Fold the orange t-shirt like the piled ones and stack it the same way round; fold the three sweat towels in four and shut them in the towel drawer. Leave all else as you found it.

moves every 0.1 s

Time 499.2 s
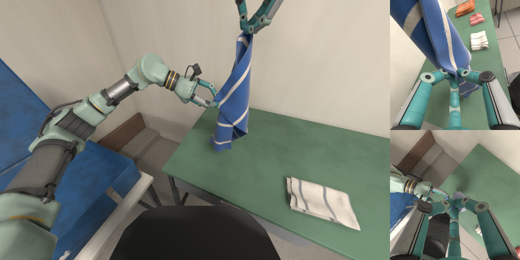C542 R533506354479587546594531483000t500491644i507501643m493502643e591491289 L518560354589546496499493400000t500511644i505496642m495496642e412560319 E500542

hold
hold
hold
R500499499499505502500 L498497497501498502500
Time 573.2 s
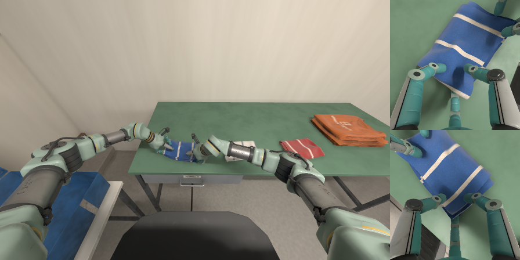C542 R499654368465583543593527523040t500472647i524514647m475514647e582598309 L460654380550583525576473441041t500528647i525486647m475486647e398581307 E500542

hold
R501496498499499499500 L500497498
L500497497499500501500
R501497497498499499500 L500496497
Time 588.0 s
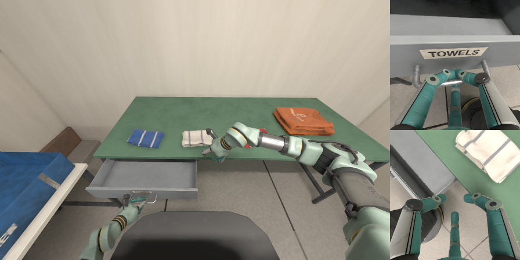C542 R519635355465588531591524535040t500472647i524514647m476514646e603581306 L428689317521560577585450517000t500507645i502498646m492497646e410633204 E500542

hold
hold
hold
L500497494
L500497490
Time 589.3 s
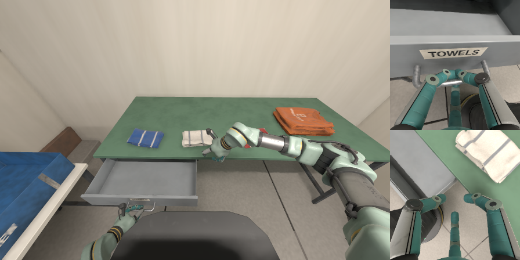C542 R519636355465588531591524535040t500472647i524514647m476514646e603581306 L428688308521560577585450517000t500507645i502498646m492497646e412630196 E500542

hold
hold
hold
L500497494
L500497490
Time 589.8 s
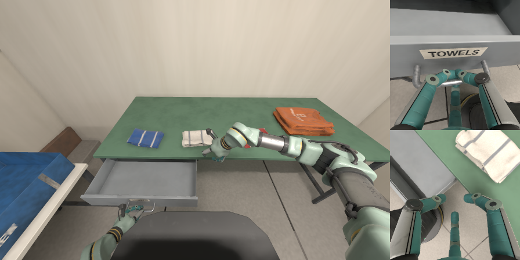C542 R519636355465588531591524535040t500472647i524514647m476514646e603581306 L428688307521560577585450517000t500507645i502498646m492497646e412630195 E500542

L500497485
L500497482
L500497481
L500497481
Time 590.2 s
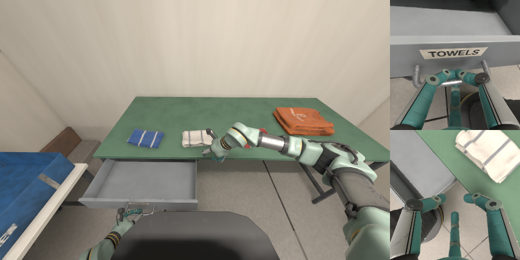C542 R519636355465588531591524535040t500472647i524514647m476514646e603581306 L428689303521560577585450517000t500507645i502497646m492497646e412628191 E500542

L500497483
L500497485
hold
hold
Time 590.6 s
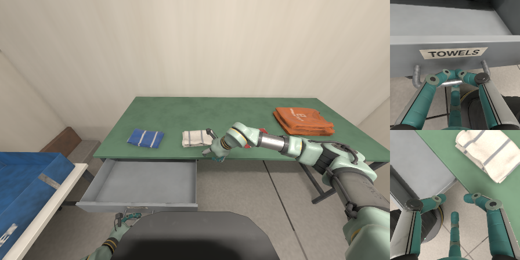C542 R519636355465588531591524535040t500472647i524514647m476514646e603581307 L428689298521560577585450517000t500507645i502497646m492497646e412626188 E500542

L500497496
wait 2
L500497498
Lt500475481i470519468m532517470
Lt500494493i489508488m514507488
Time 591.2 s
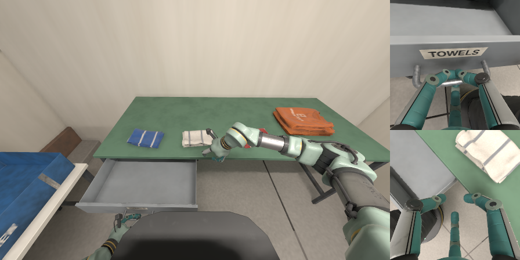C542 R519636355465588531591524535040t500472647i524514647m476514646e603581307 L428689298521560577585450517000t500507645i502498645m492497646e411625188 E500542

Lt500517500i515492499m489493499
Lt500524501i525486501m480487501
Lt500521503m479486502
Lm486491502
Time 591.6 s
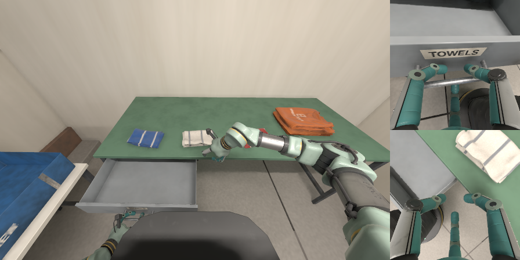C542 R519636356465588531591524535040t500472647i524514647m476514646e603581307 L428688298521560577585450517043t500530646i524486646m474485646e411625188 E500542

Li506497501m495497501
hold
Lm501501500
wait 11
L500498500
hold
hold
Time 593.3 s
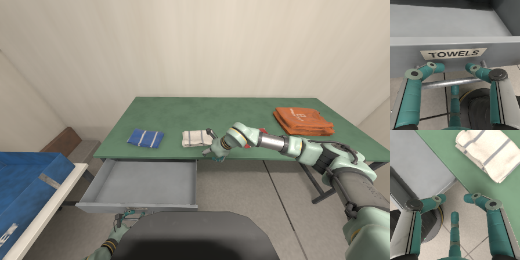C542 R519636356465588531591524535040t500472647i524514647m476514646e603581307 L428688298521560577585450517048t500532647i527484646m472484647e411625188 E500542

hold
L500498497
L499496494
L497494489
L496490485
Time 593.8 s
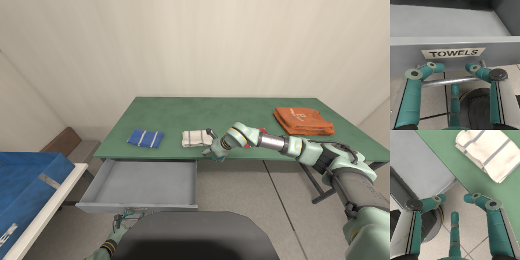C542 R519636356465588531591524535040t500472647i524514647m476514646e603581307 L428687297521560577585450517048t500532647i527484646m472484647e411624187 E500542

L495488483
L496485485
L497481489499501500500t500497499i497502499m503502499
L499476494498501499500t500494498i493504498m508504498
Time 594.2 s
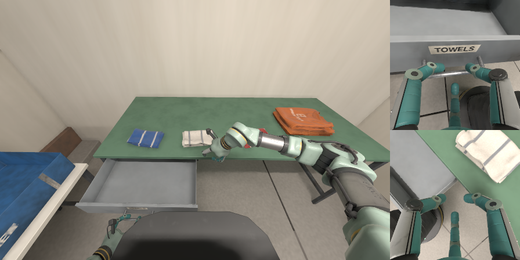C542 R519636356465588531591524535040t500472647i524514647m476514646e603581307 L427683292521560577585450517047t500531647i527484646m473484647e409620182 E500542

L500469500497501499500t500499500i499500500m501500500
L503462503496501498500t500502501i502499501
L503457505496502499500
L504455505496502499500
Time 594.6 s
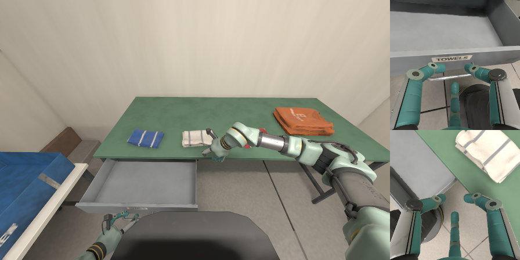C542 R519636356465588531591524535040t500472647i524514647m476514646e603581307 L427672293523563574584449517044t500530647i526485646m474485646e408618181 E500542

L504458505496502499500
L503463505495501499500
L503473503496501499500
L501484502
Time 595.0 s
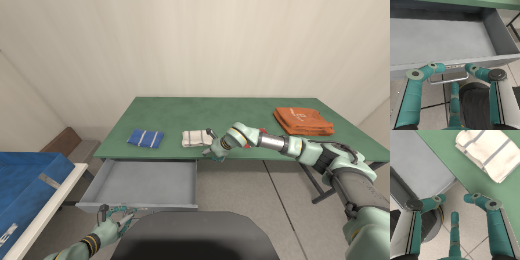C542 R519636356465588531591524535040t500472647i524514647m476514646e603581307 L428660294525567570584449519045t500530647i526485647m474485646e403617183 E500542

hold
hold
hold
hold
R501499503501502501500t500498500i502501500m498501500 L505495509500505501500
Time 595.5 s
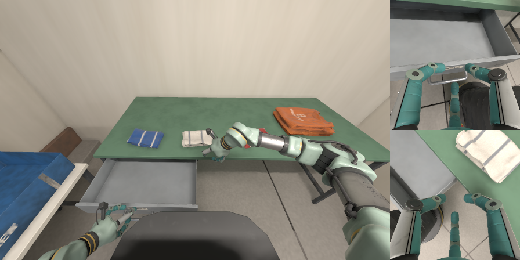C542 R519636356465588531591524535040t500472647i524514647m476514646e603581307 L428658295525567570584449519045t500530647i526485647m474485646e402617184 E500542

R502499507502503502500 L509491520500510503500
R502500512503505502500 L513486532500514505500
R502500515503505503500m499501500 L516483538499515505500
R502500517504505503500 L518480544499515505500
